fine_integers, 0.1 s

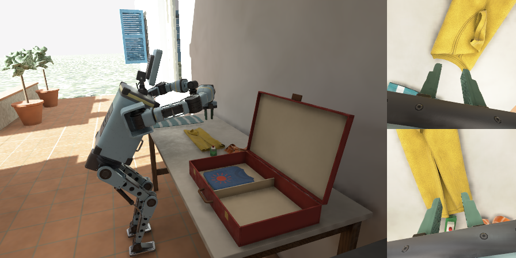R 585 -78 990, 0 -1 -100, 100 -1 0, 34. L 570 202 987, 2 -6 -100, -98 -22 -1, 34. Base. Camera -64 -1702 1480, 29 90 -31, 95 -32 -3
58473,-7751,98961,22226,22083,-42,3361,56989,20243,98735,24216,-19450,920,3366,0,0,0

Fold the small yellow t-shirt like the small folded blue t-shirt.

58511,-7543,98550,22216,22076,-22,3361,57785,20429,98944,23374,-20758,528,3366,-10,1,0
